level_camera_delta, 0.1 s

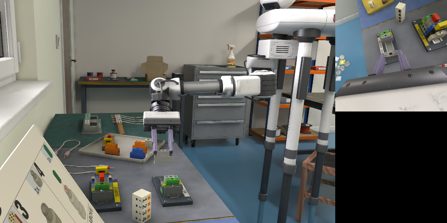R -3 300 862, 8 69 -72, -99 0 -11, 34. Base. Camera 396, 1 21 98, 100 -3 0

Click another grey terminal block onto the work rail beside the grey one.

R509507462499490501487
